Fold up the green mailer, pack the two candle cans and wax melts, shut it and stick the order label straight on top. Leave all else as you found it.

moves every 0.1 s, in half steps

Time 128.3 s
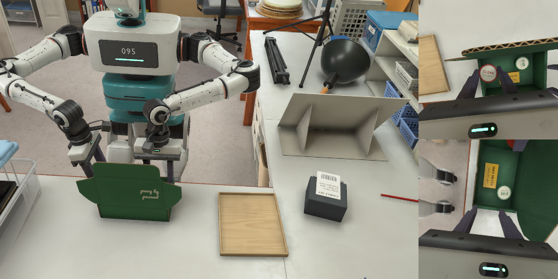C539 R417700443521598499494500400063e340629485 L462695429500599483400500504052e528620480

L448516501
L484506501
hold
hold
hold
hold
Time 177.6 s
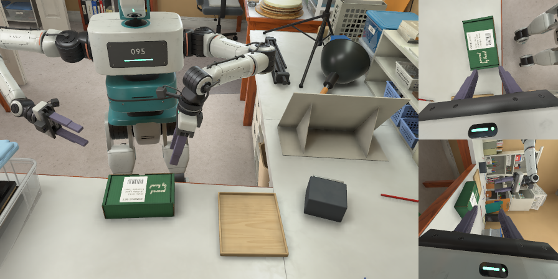C539 R398675470589510455501402479061e298623546 L474672446474597499494500600060e542616502

hold
hold
hold
hold
hold
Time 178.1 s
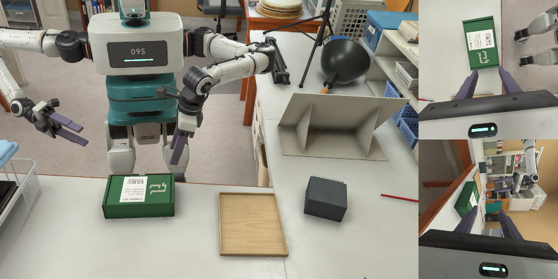C539 R398675470589510455501402479061e298623546 L474672446474597499494500600060e542616502

done
